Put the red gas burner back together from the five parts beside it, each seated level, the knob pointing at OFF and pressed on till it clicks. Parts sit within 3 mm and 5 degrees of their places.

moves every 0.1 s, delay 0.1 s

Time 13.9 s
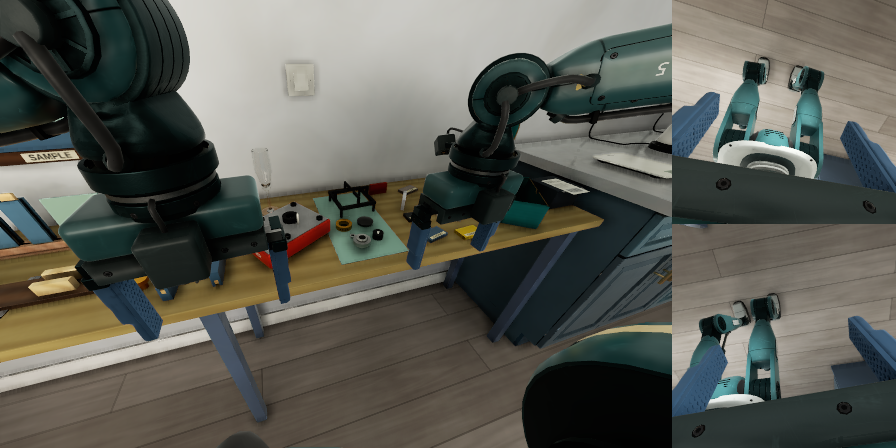C535 R541559317499600500594501534110e605491279 L471551287500600500594500533110e399514272

hold
B502499499
B508495497
B517489494
B526484492
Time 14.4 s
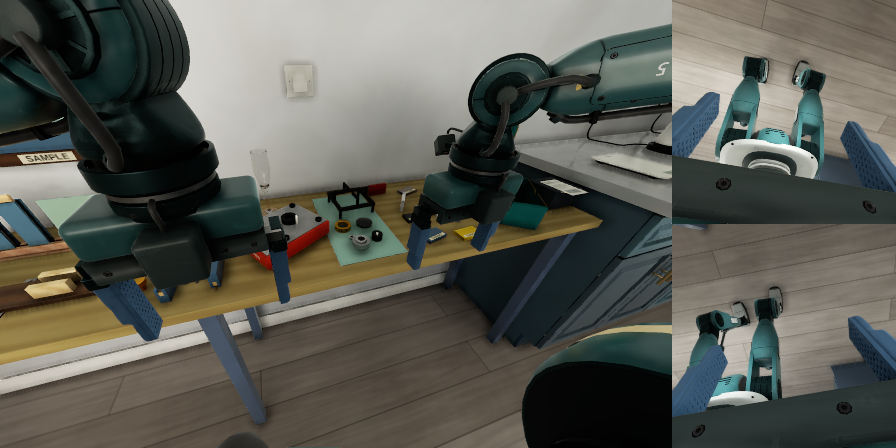C535 R541559318499600501594500534110e604491279 L471551287500600500594500533110e399514271

B535479489
B542475486
B547471484
B552467482
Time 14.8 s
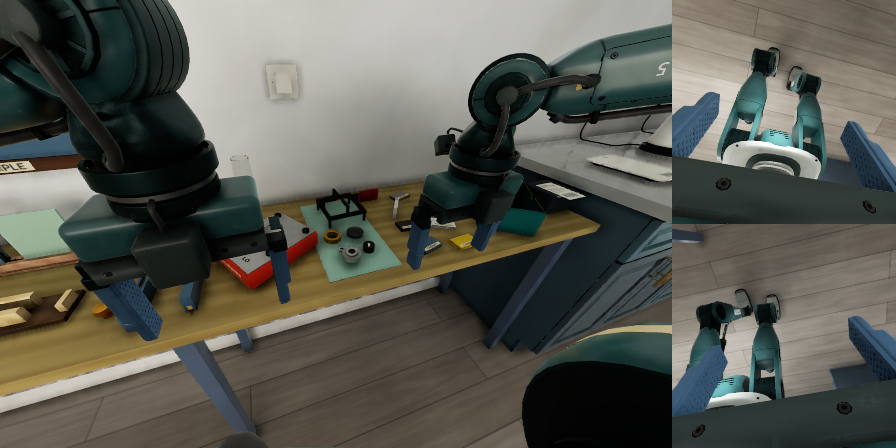C535 R541559317499600501594501534110e604491277 L471551287500600500594500533110e399514268

B555465481
B558463480
B559463480
B560463480
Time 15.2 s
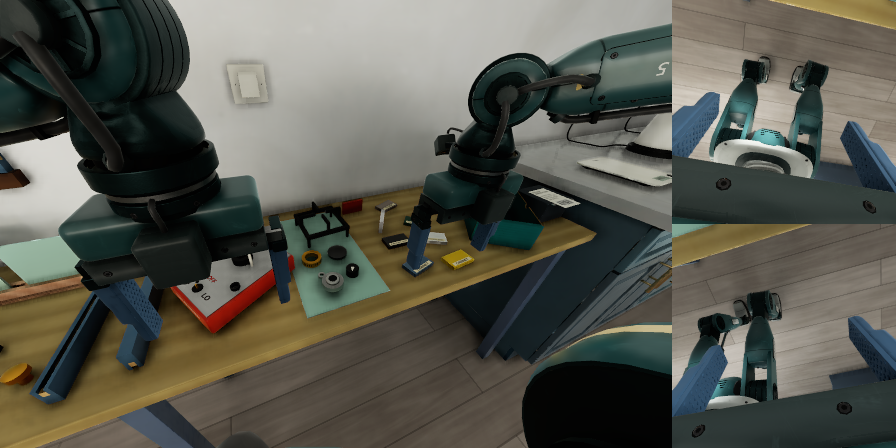C535 R541559317499600500594501534110e603491276 L471551287500600500594500533110e398514267

B558464480
B555465481
B552467482
B547471484
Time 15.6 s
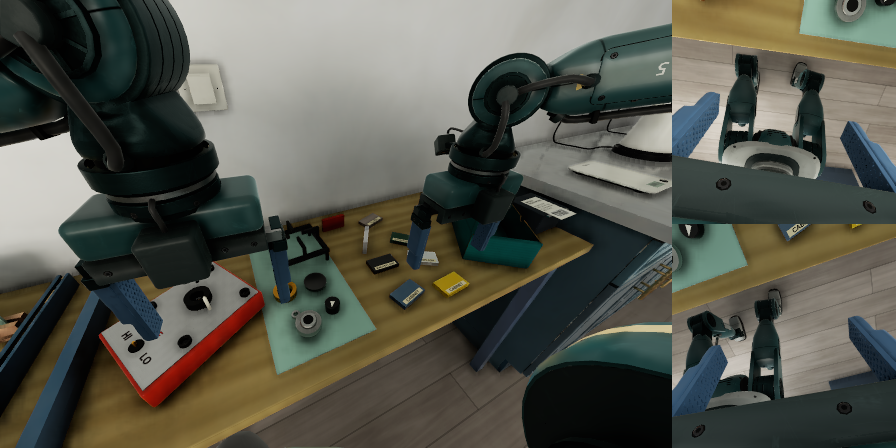C535 R541559317499600500594501534110e604491276 L471551287500600500594500533110e398514268

B541475486
B533480489
B526484491
B518489494
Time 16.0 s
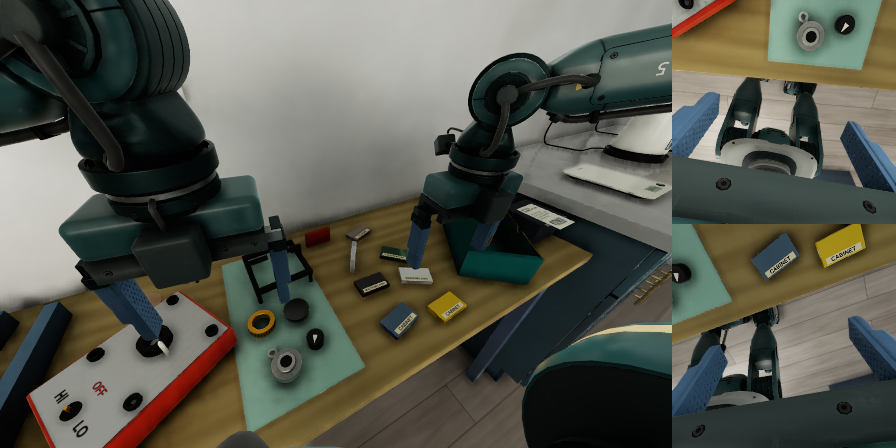C535 R541559317499600500594501534110e604491278 L471551286500600500594500533110e399514269

B510494497
hold
hold
hold
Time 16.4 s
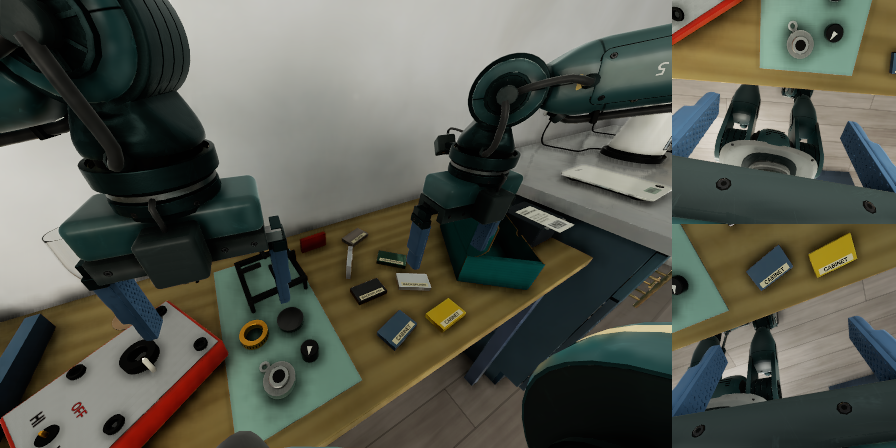C535 R541559317499600500594501534110e605491279 L471551287500600500594500533110e399514272

hold
hold
hold
hold
L500504501500493500500
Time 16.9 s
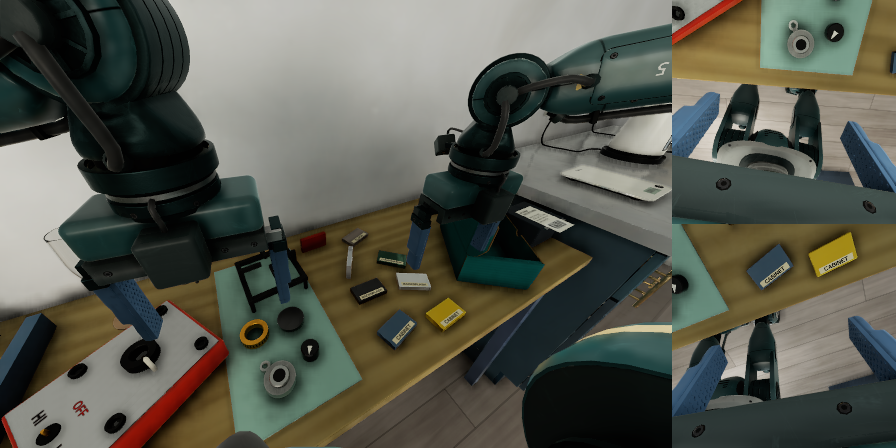C535 R541559317499600500594501534110e605491279 L471551287500600500594500533110e399514272

L501508502500485500500
L501513503500476500500
L501517504500469500462
L501520504500466500500
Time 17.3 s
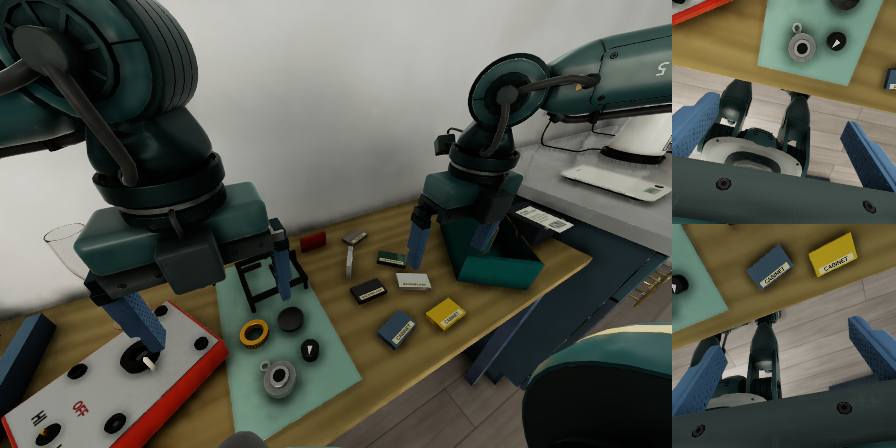C535 R541559317499600500594501534110e605491279 L472554287500600500586500551110e399514271

L501520505500466500500
L501521505501465500500e500498499
L502521505501465500500e500497499
L502521505500465500500e502499501
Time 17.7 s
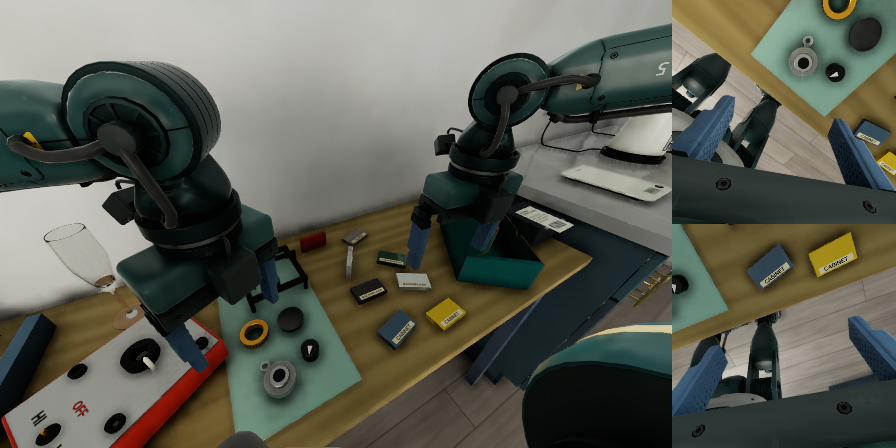C535 R541559317499600500594501534110e605491279 L472563289500600500551500586081e399514271

L502521505500465499500e501501501
L501521505500466499500
L501521504500466500500
L502521504500466500500
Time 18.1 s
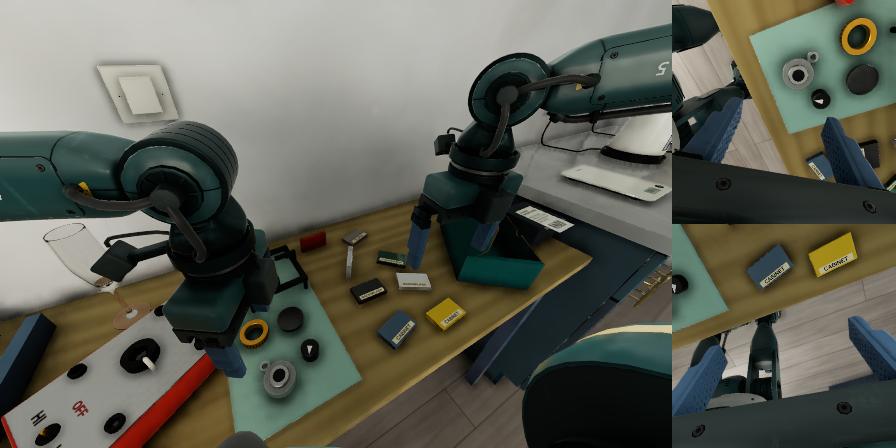C535 R541559317499600500594501534110e605491279 L473572291500600500502500600072e400514272

L502521505500465500500
L501521505500465500500
L501521505500466500500
L502521504501465500500e505501504
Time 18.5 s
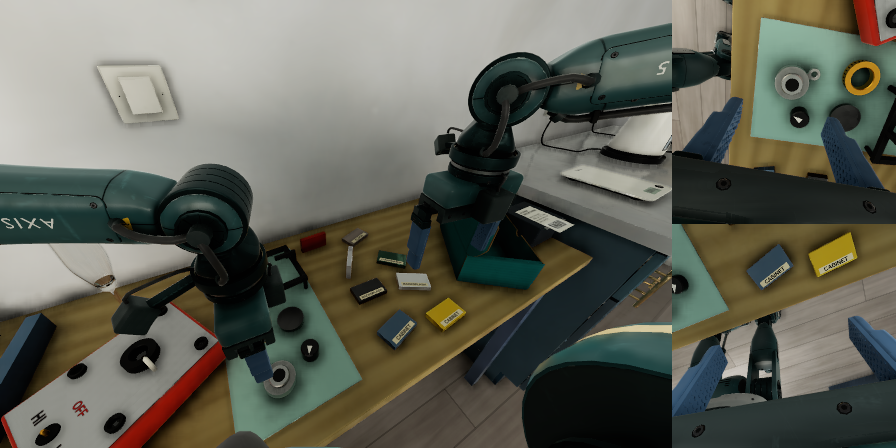C535 R541559317499600500594501534110e605491279 L473581293500600500454500589072e401515273

L502521504501465500500e505500504
L501521505500465500500e504501504
L501522505500465499500
L501521505500466500500
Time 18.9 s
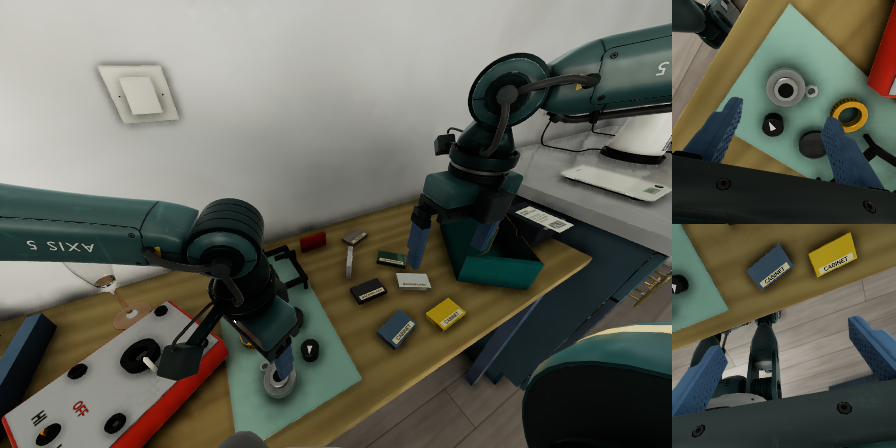C535 R541559317499600500594501534110e604491279 L474590295500600500417500555072e403516275

L502521504500466500500
L502519504500465500500
L501517503500467500500
L500513503500474500500
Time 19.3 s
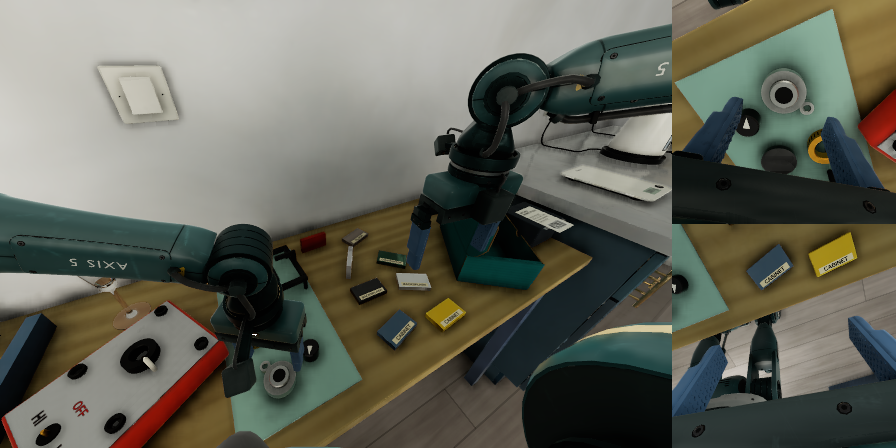C535 R541559317499600500594501534110e605491279 L474599297500600500400500508072e406519278

L500509502500482500500
L500505501500491500500
hold
hold
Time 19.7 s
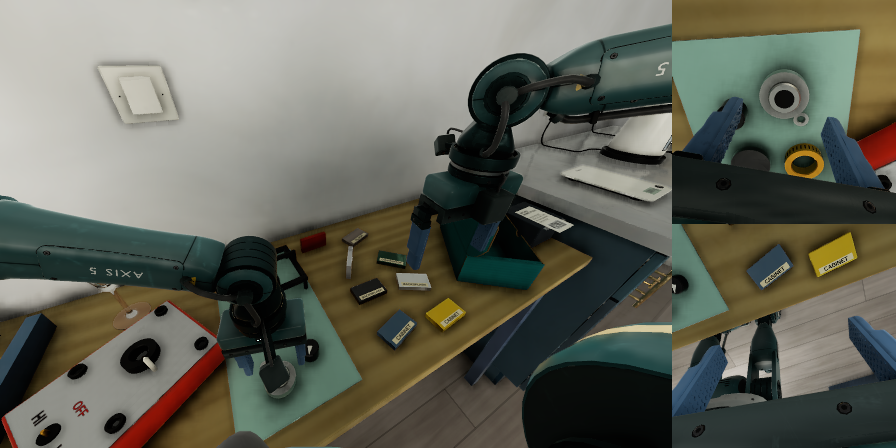C535 R541559317499600500594501534110e605491279 L474603298500600500402500480072e407520279

hold
L500512501501499500500
L499525501
L499532501500499500500
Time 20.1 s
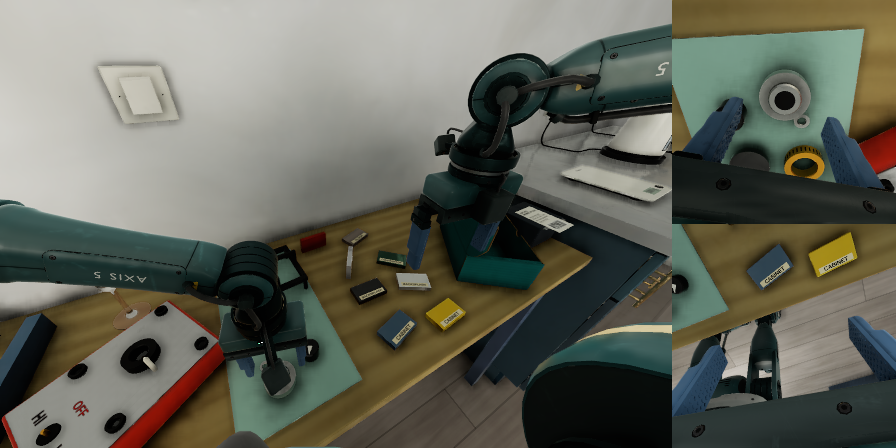C535 R541559317499600500594501534110e605491279 L474606298500600501402500479072e407521279

L500530501
L500523500e505511505
L500515500e504505503
hold
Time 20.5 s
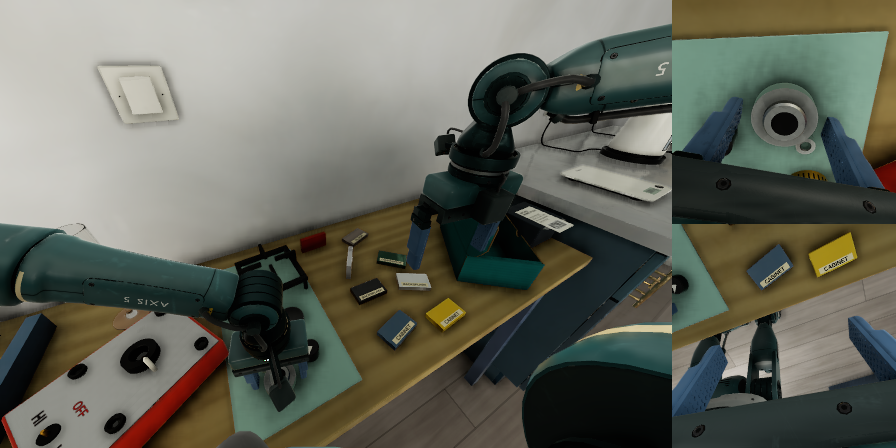C535 R541559317499600500594501534110e605491279 L474617298500600500402500479072e409528282

L500502500
L500500500
L500500500500500500460
L500500500500500500460
L500500500500500500460
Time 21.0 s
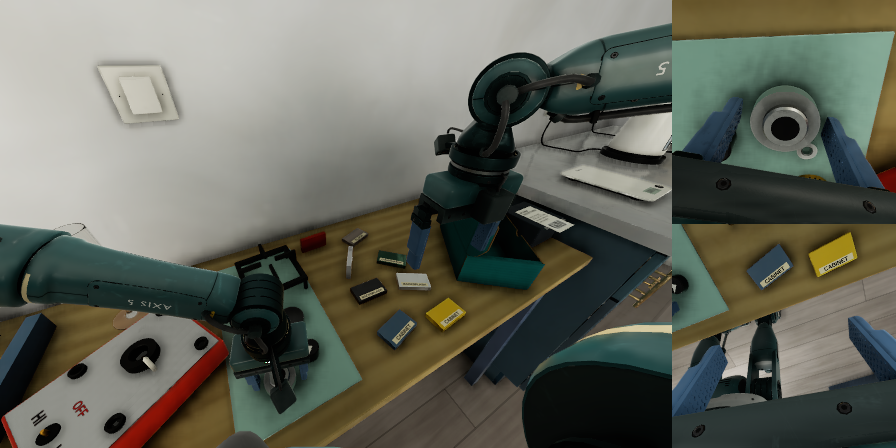C535 R541559317499600500594501534110e605491279 L474618298500600501402500479071e409528282

L500500500500500500460
L500500500500500500460
L500500500500500500490
L500500500500500500490
L500500500500500500490
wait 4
L500494500
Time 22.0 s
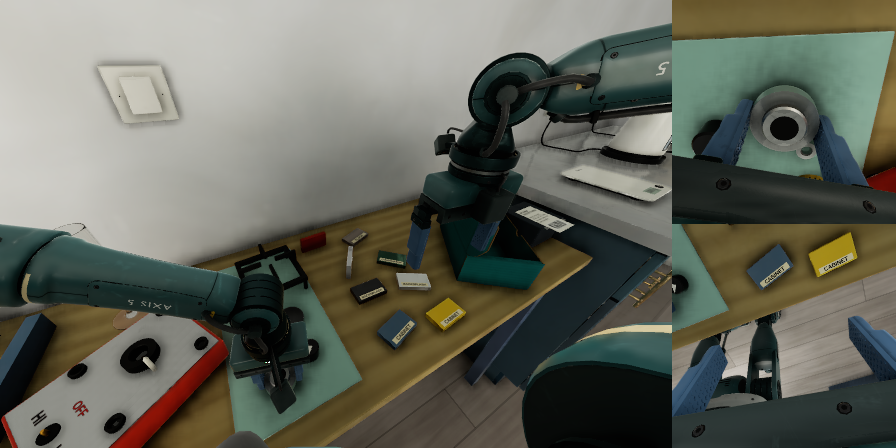C535 R541559317499600500594501534110e605491279 L474618298500600501402500479054e409528282

L500488500500501500500
L499482500500507500500
L498477500500515500500
L494475500500524500500
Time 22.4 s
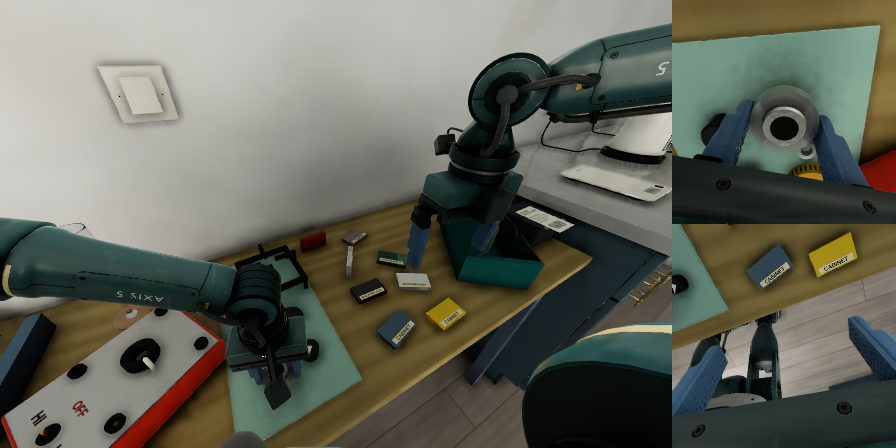C535 R541559317499600500594501534110e605491279 L474613298500600501401500486054e408526281

L488475501500532500500
L483477501500535500500
L480478501500536500500
L478482501500536500500
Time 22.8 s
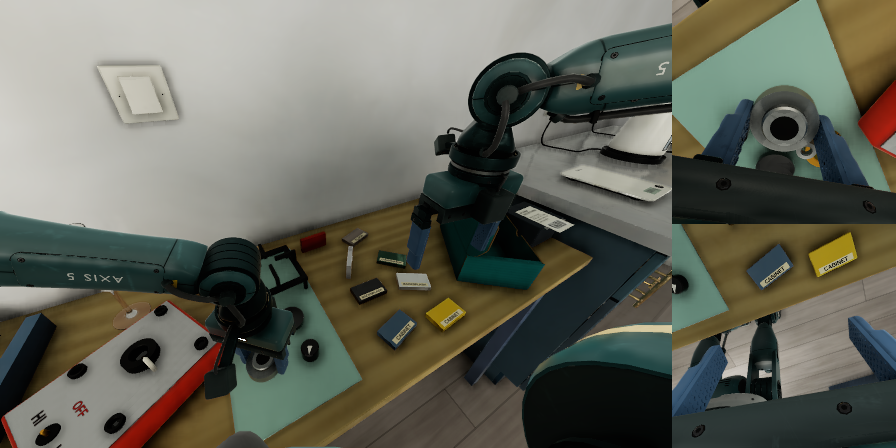C535 R541559317499600500594501534110e605491279 L469602299500600501405500530054e402521277

L476483502500536500500
L474486502500536501500e481495482
L473487502500536501500
L473488502500536501500
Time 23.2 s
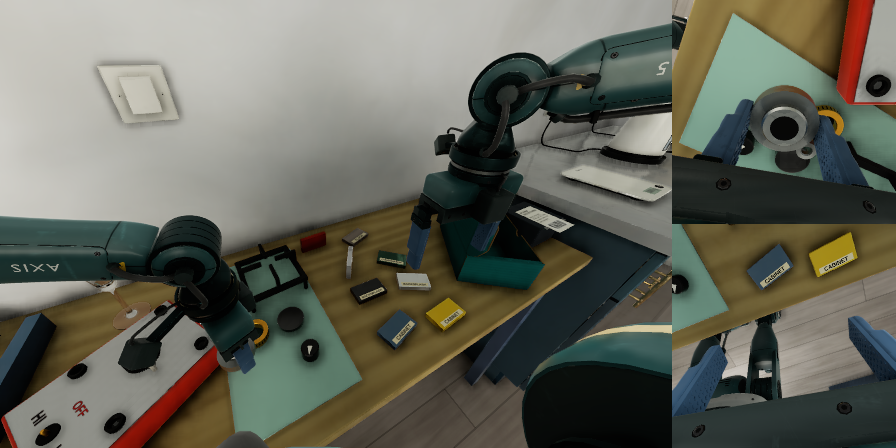C535 R541559317499600500594501534110e605491279 L457595299500600501437500578054e392519267

L473489502500536500500
L472491502500536500500
L472492502500536501500
L472492502500537501500e485502481
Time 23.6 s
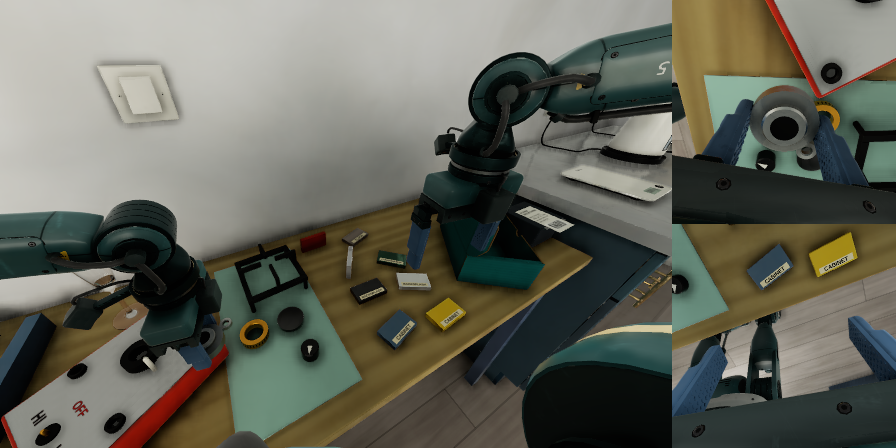C535 R541559317499600500594501534110e605491279 L447591300500600501478499598054e385520261

L472494502500536501500e486502481
L471495502500536500500e486504480
L471496502500536500500e487505481
L471497502500536500500
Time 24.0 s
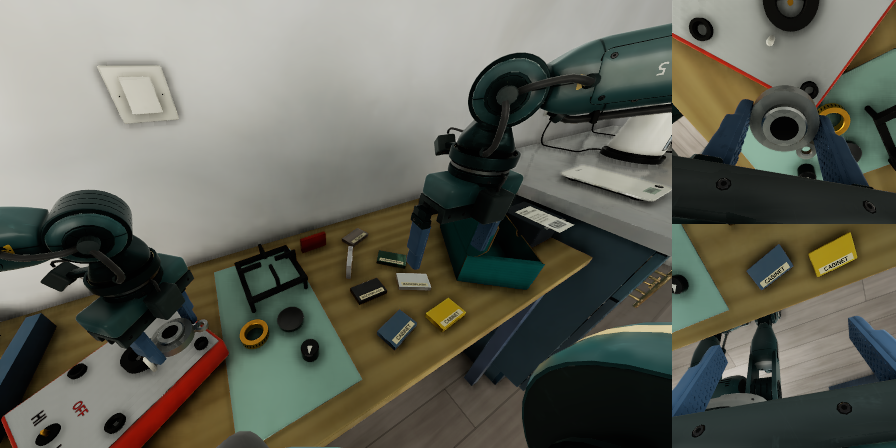C535 R541559317499600500594501534110e605491279 L435589301500600501530499595054e379522252

L470498502500536501500
L470501502500537501500
L471503503500537501500
L474507502500536500500
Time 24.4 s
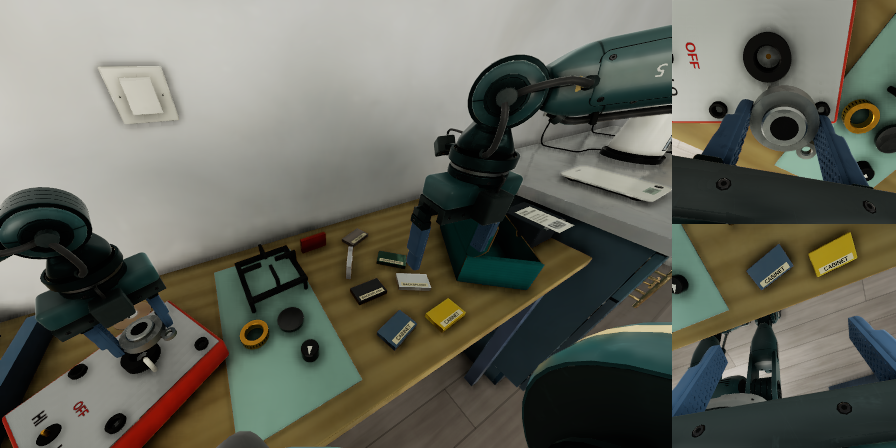C535 R541560317499600500594501534110e605491279 L422589302500600500574500568054e374525245

L479509502500534500500e495506490
L487510501500527501500e497503494
L494509501500519501500
L498506500500510500500
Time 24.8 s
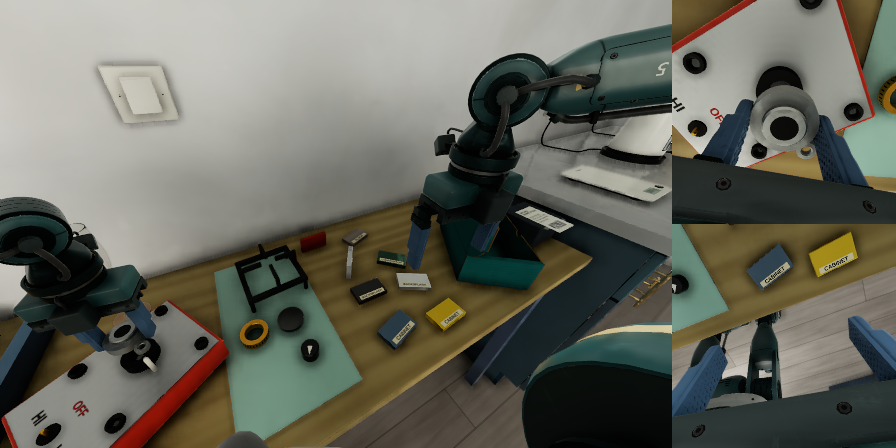C535 R541559317499600500594501534110e605491279 L415593303500600500596500528054e372529241

hold
hold
hold
L499505500
L497510500
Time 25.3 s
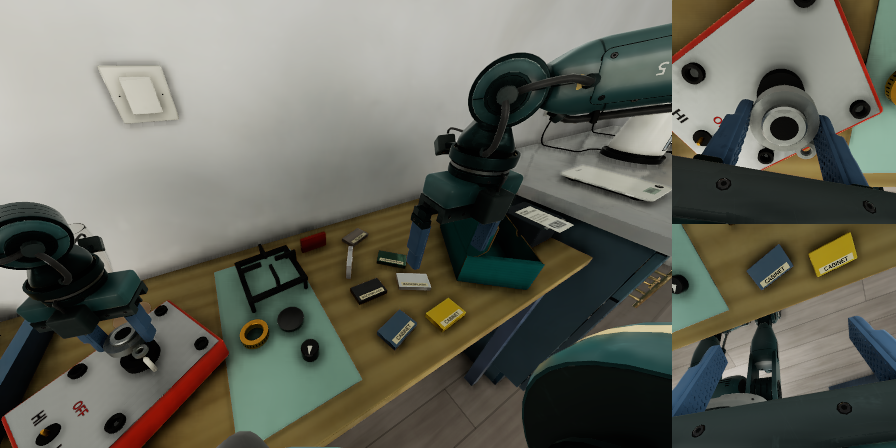C535 R541559317499600500594501534110e605491279 L414593302500600500597500525054e372529241

L497514500
L499515501
L500514500
L501513500
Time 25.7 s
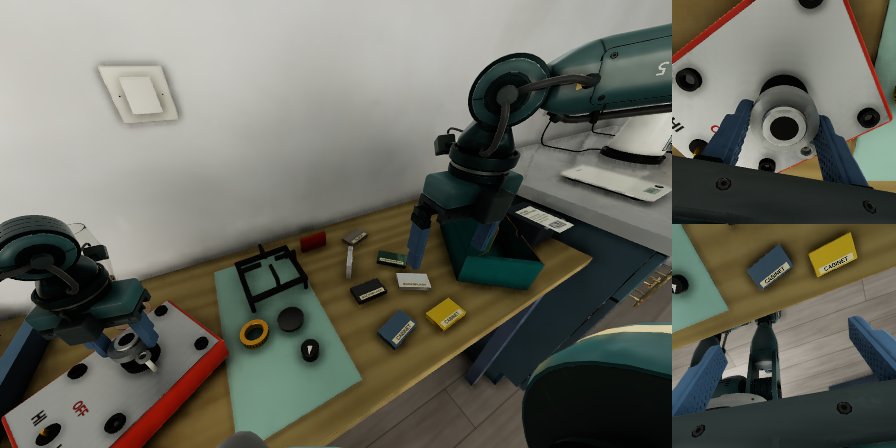C535 R541559317499600500594501534110e605491279 L414599303500600500597500525054e371531241

L500511500
L500509500
L500505500
hold
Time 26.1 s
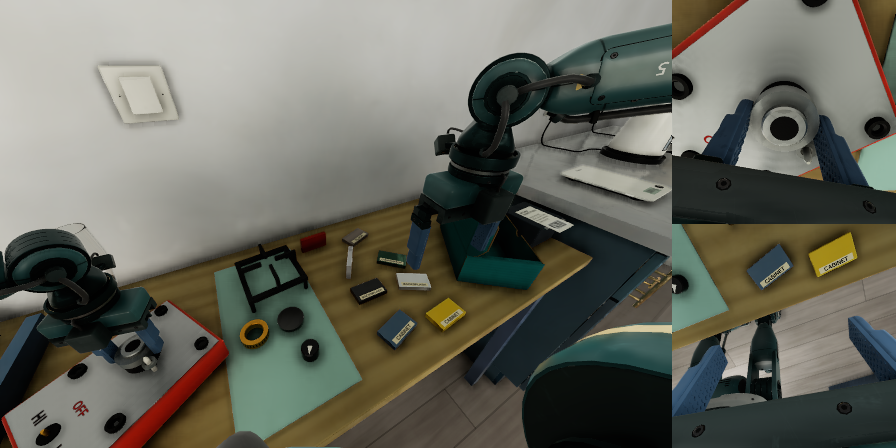C535 R541559317499600500594501534110e605491279 L413603303500600500597500525054e371533241

hold
hold
L501502500500500500520
hold
hold
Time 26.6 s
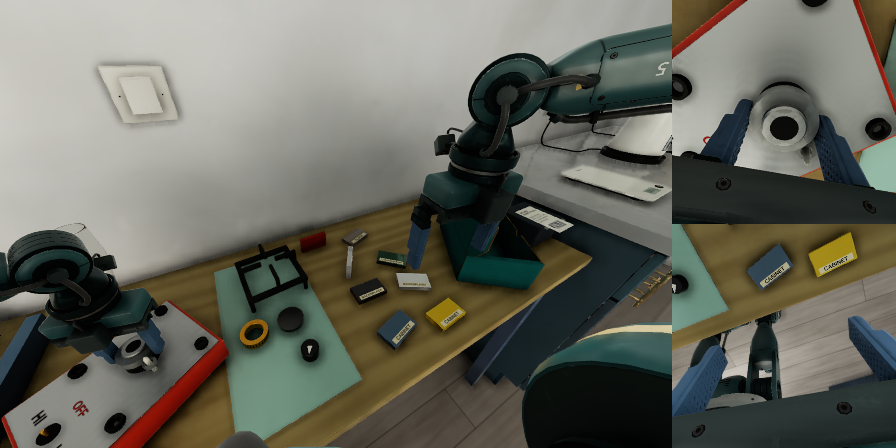C535 R541559317499600500594501534110e605491279 L414604303500600500597500525065e372533242

hold
hold
hold
L500494500
L500484500
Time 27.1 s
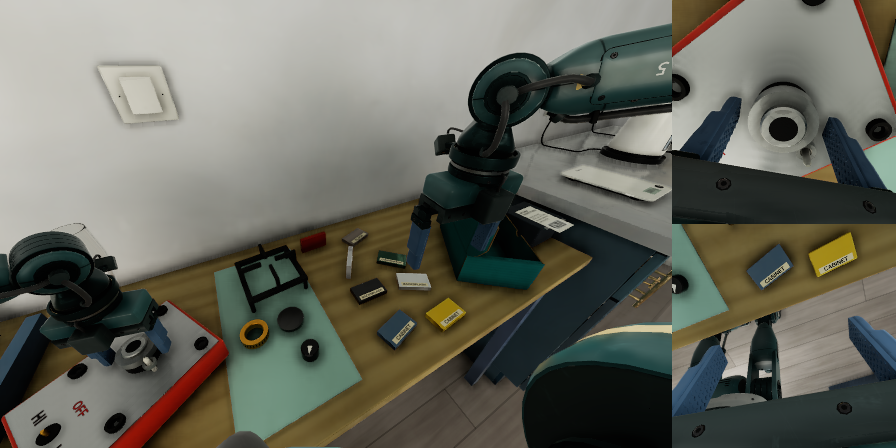C535 R541559317499600500594501534110e605491279 L414604303500600500597500525074e371533242

L505474503500502500500
L515468506500504500500
L529472513500508500500e513483523
L543484519500512500500e521486537
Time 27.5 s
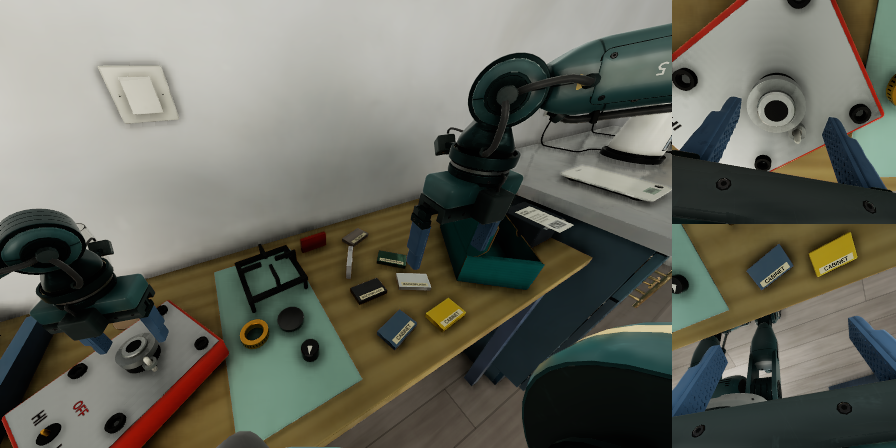C535 R541559317499600500594501534110e605491279 L416594304500600501598500522074e373530243

L550499522500514500500e526494544
L552510522500514500500e530500545
L549518521500514500500
L547525521500515500500
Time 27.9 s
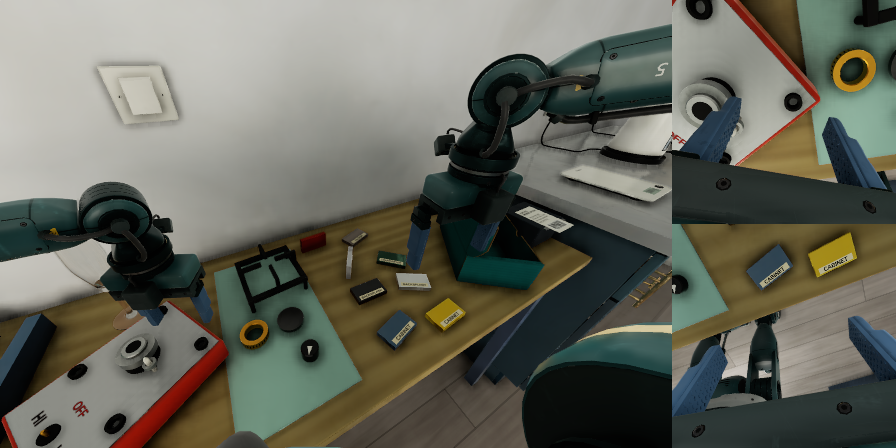C535 R541559317499600500594501534110e604491279 L436592312500600500600500504074e382526259

L541531519500515500500
L532536515500515500500
L521534509501513500500
L510527505501509499500
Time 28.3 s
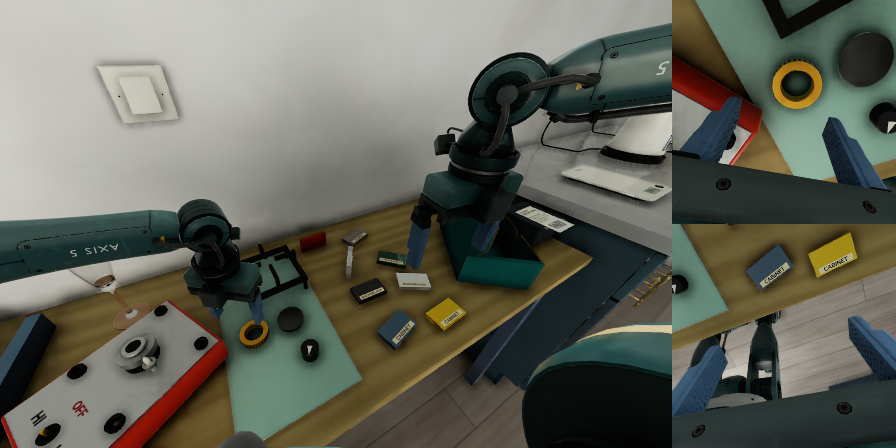C535 R541559317499600500594501534110e604491279 L453604320499600500598501482074e396533274

L504517502501505499500
L501508501
L500502500
hold
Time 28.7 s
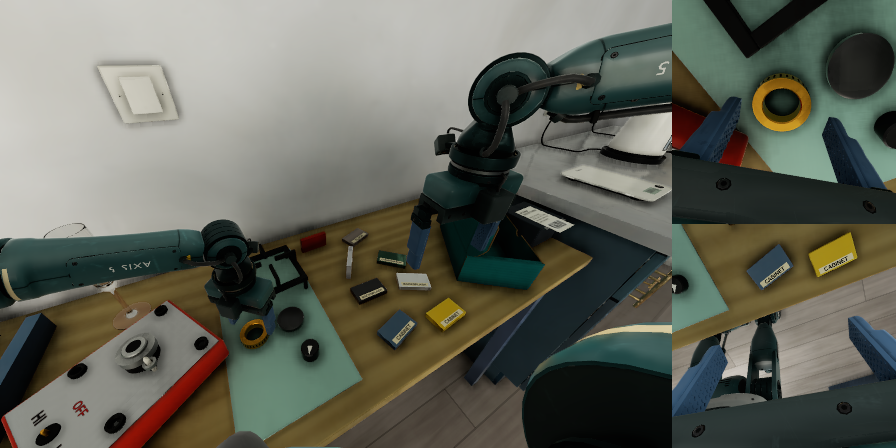C535 R541559317499600500594501534110e605491279 L456612321500600501596500473074e398537277

hold
hold
L499510500499500500500
L498519500
L498521499
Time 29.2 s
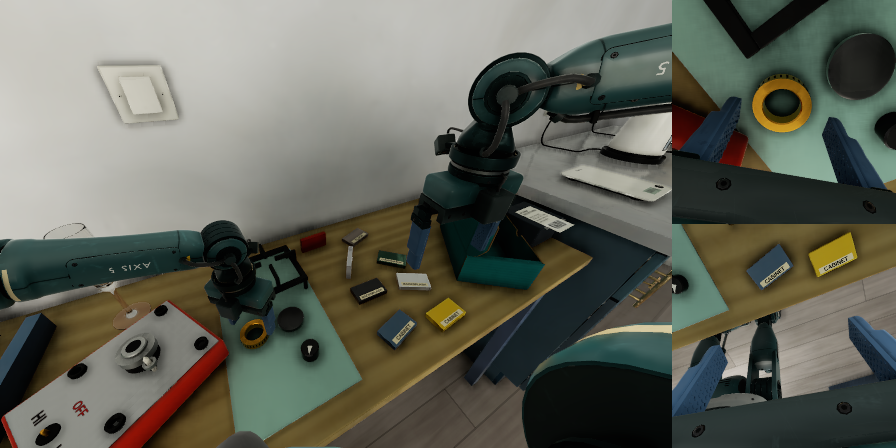C535 R541559317499600500594501534110e605491279 L456614321500600500596500473074e398538277

L499514500
L500507500
L500502500
hold
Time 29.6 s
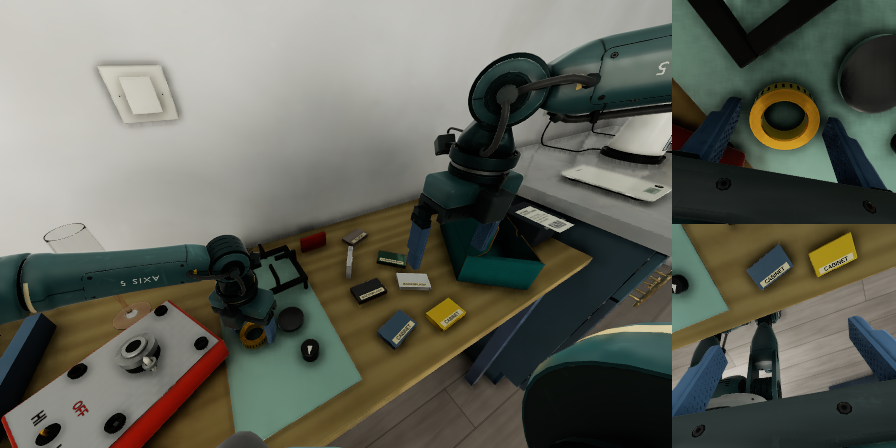C535 R541559317499600500594501534110e605491279 L455620321500600500596500473074e399542277

L500500500500500500460
L500500500500500500460
L500500500500500500460
L500500500500500500460
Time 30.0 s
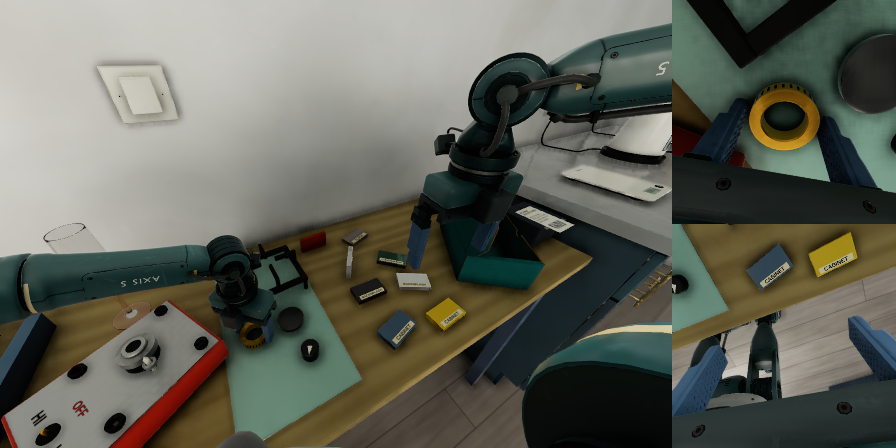C535 R541559317499600500594501534110e605491279 L455620321500600500596500473059e399542277

L500500500500500500490
L500500500500500500490
L500500500500500500490
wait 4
L500490500
L499477500
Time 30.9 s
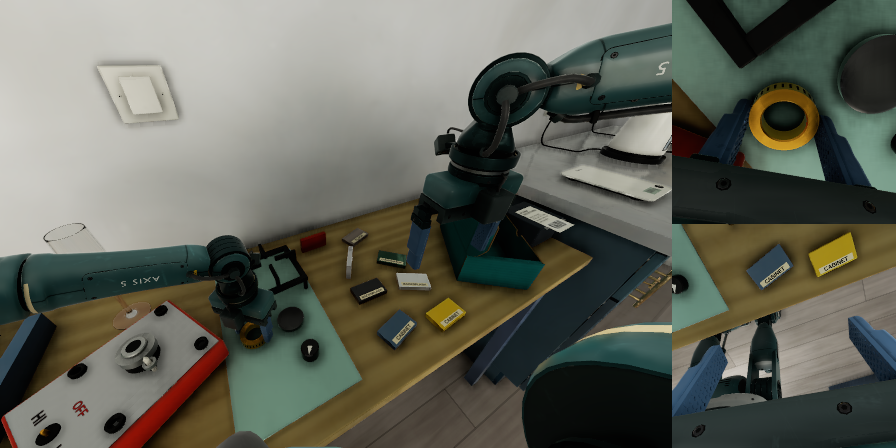C535 R541559317499600500594501534110e605491279 L455620321500600500596500473057e399542277

L496463499500497500500e496477496
L492456496500494500500
L481454492500490500500
L470456486500487500500
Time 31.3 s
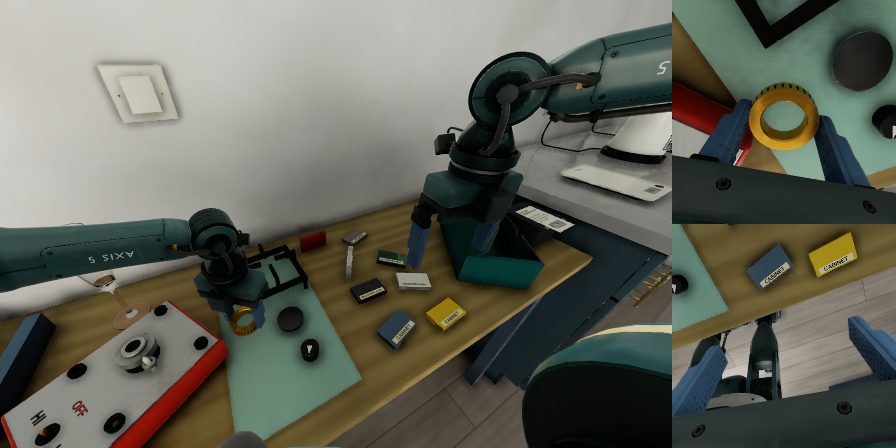C535 R541559317499600500594501534110e604491279 L453604320500600500598500479057e396534275

L461463482500486500500
L456471480499486500500
L451479479499485500500
L449486478500485500500e472495457
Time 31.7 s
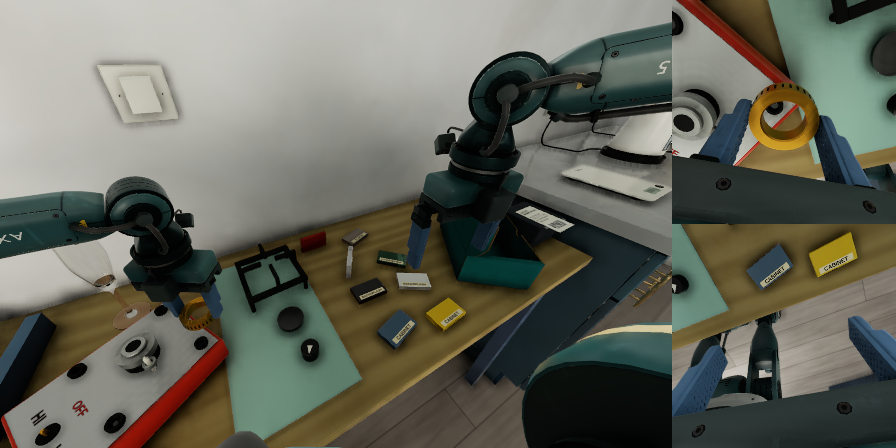C535 R541559317499600500594501534110e605491279 L436590313500600500600500499057e384526262

L451494479500485501500e476498459
L458501482500486501500e481503464
L469507486499489500500
L481509491499493500500
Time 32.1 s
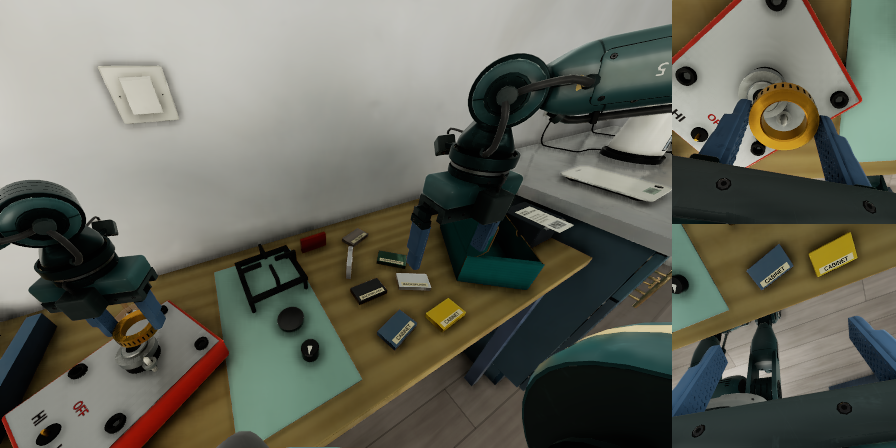C535 R541559317499600500594501534110e605491279 L417588304500600500598500520057e374526245

L491506496
hold
hold
hold
L500508501
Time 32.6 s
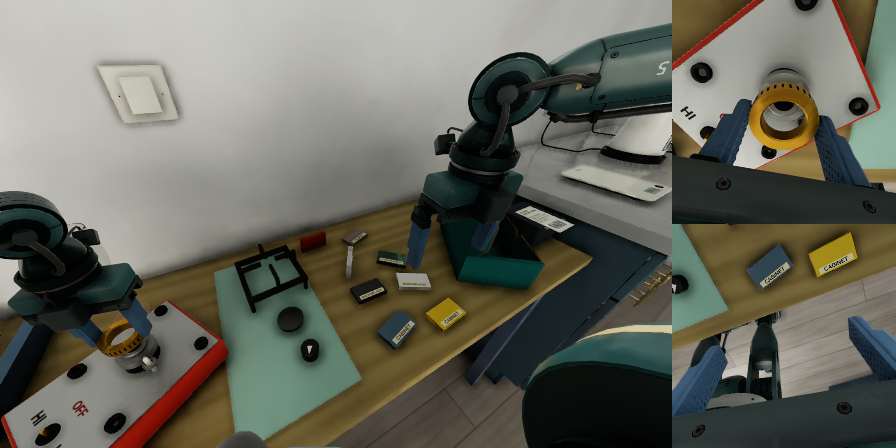C535 R541559317499600500594501534110e605491279 L413590303500600500597500524057e372528240

L499515501
L499516500
L500512500
L500510500
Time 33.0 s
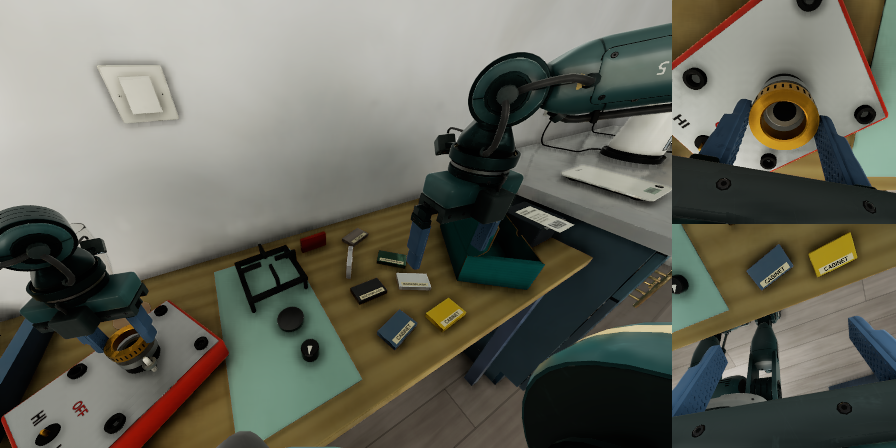C535 R541559317499600500594501534110e605491279 L413596303500600499597500524057e372530241

L500508500
L500505500
hold
hold
L500502500500500500518
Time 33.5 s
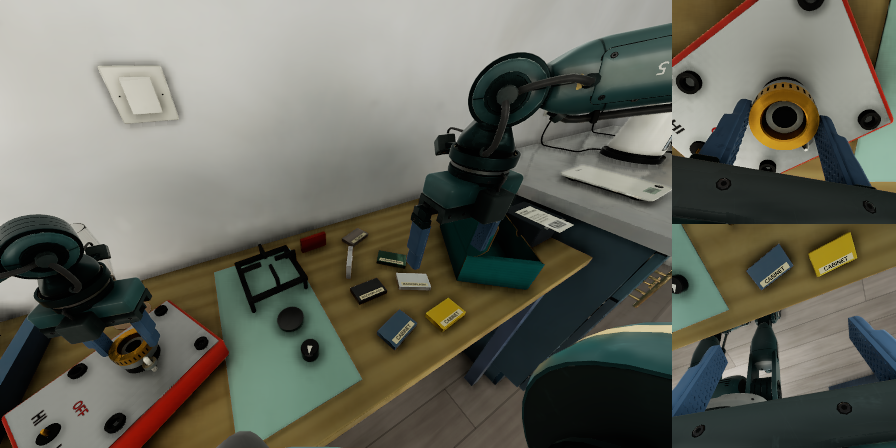C535 R541559317499600500594501534110e605491279 L413598303500600500597500524057e372531241

hold
L500502500
hold
L500498500
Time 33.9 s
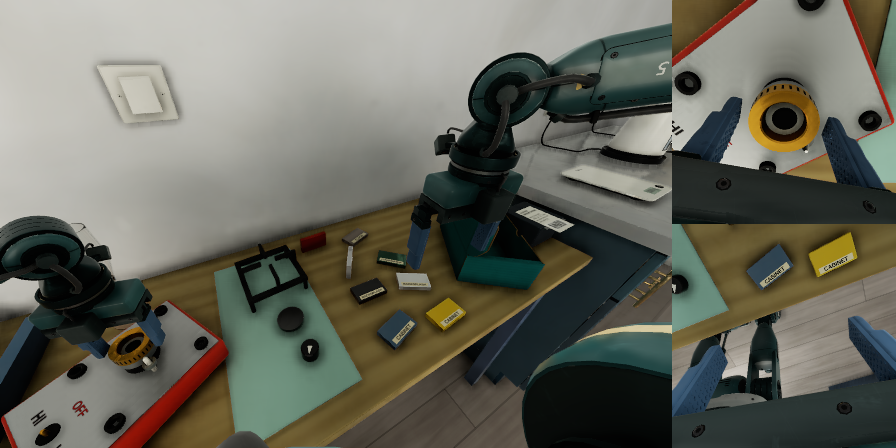C535 R541559317499600500594501534110e605491279 L413599303500600500597500524075e372531241

L500490500
L502481501501500500500
L510476504
L521476509e508485514
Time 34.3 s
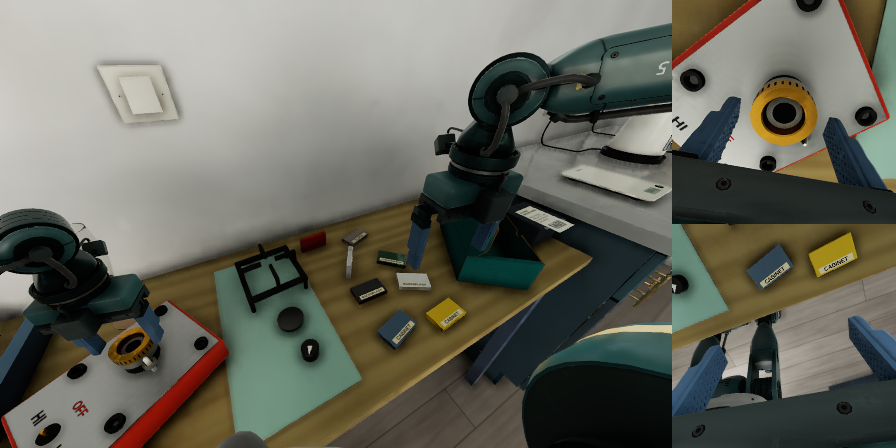C535 R541559317499600500594501534110e605491279 L414594303500600500597500524075e372529241

L533486515
L542498519
L546508521
L545513520
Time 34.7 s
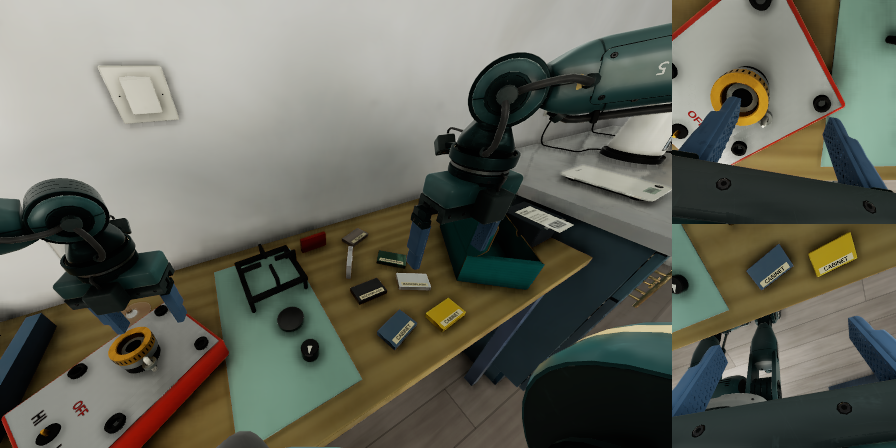C535 R541559317499600500594501534110e605491279 L426589309500600500597500524075e377526251

L544515520e529502538
L544517520
L544519520500499500500
L543522519
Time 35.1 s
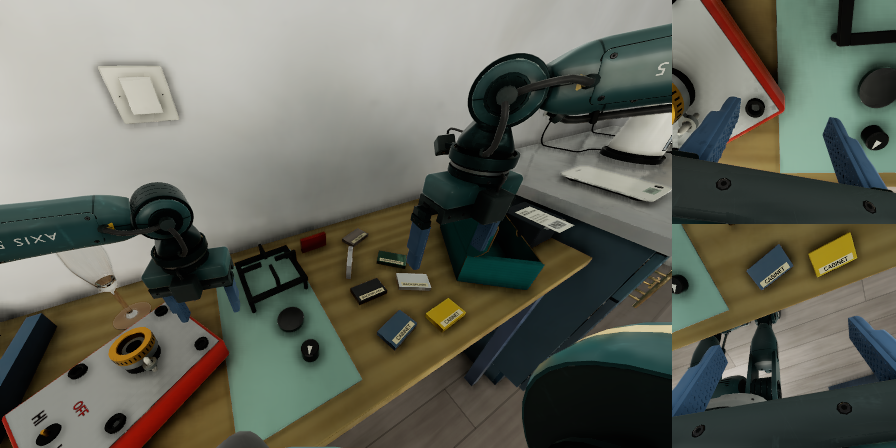C535 R541559317499600500594501534110e605491279 L445595317500600500597500524075e389527268

L541522519
L540523518
L537523516
L531522514
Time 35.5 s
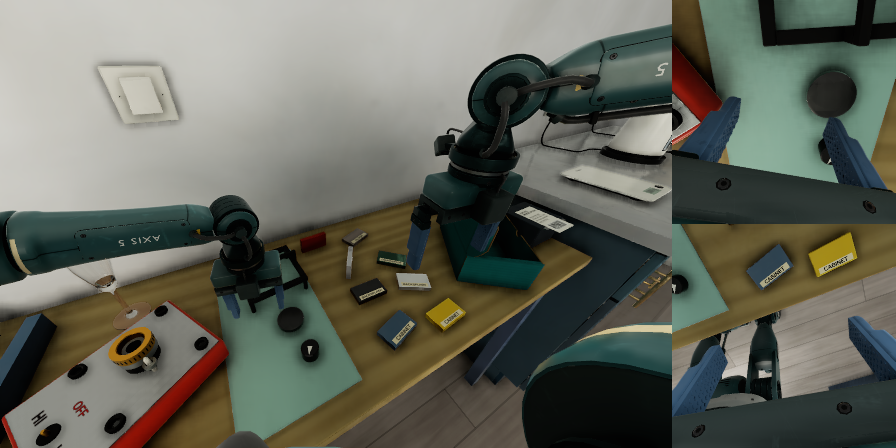C535 R541559317499600500594501534110e605491279 L465606326500600500597500525075e408535283

L522519511
L514515507
L506508503
hold
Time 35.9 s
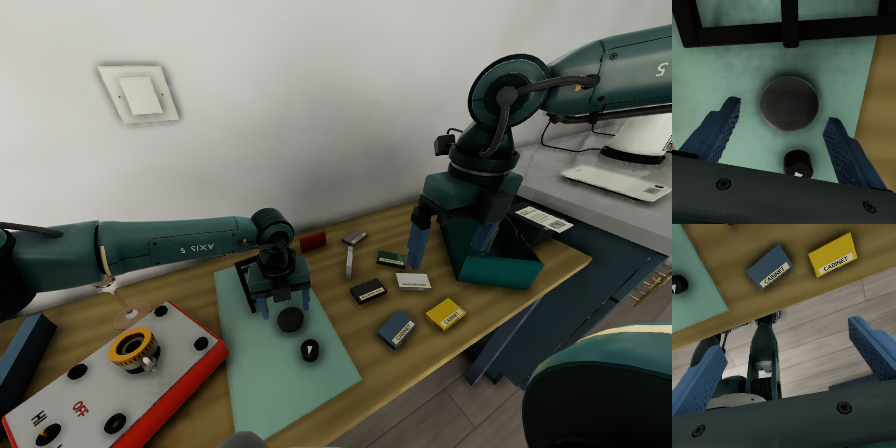C535 R541559317499600500594501534110e605491279 L473613330500600500597500525075e415539286

hold
hold
L501509499
L501517499
L501519499
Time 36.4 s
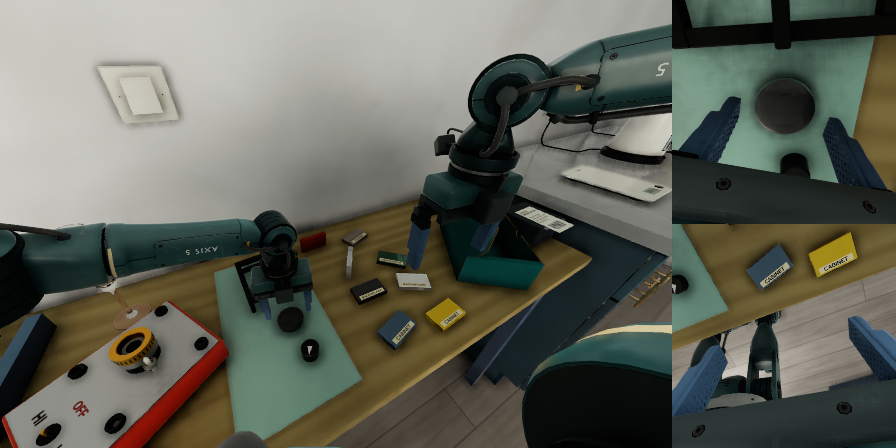C535 R541559317499600500594501534110e605491279 L473616330500600500597500525075e415541286

L500513500
L500507500
hold
hold
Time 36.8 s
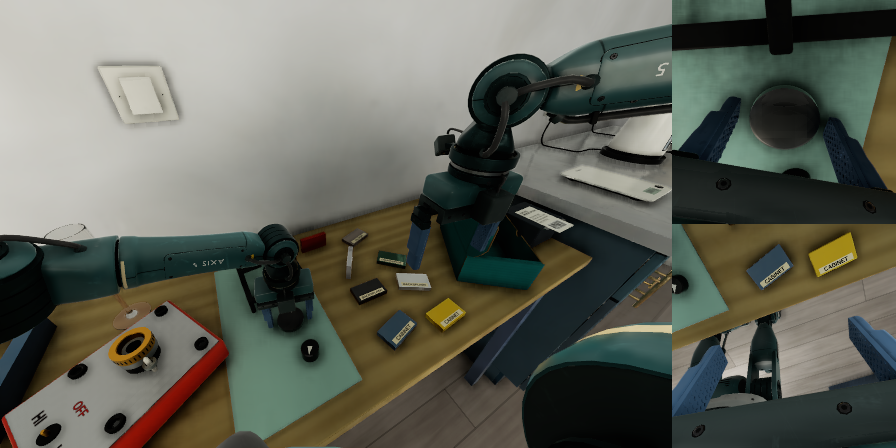C535 R541559317499600500594501534110e605491279 L474620330500600500597500525075e416543286

L500499500500501500460
L500499500500501500460
L500500500500500500460
L500500500500500500460
